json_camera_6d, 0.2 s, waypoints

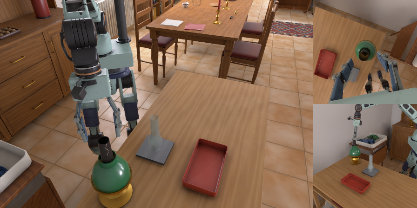R -161 83 653, 6 88 47, -98 14 -15, 81. Camera 1560, -2 -79 -61
{"arm": {"position": [-0.161, 0.083, 0.653], "rotation": [0.202, 0.453, -0.868, -0.978, 0.143, -0.152], "gripper": 0.081}}

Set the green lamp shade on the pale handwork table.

{"arm": {"position": [-0.160, 0.114, 0.677], "rotation": [0.201, 0.452, -0.869, -0.978, 0.143, -0.152], "gripper": 0.082}}
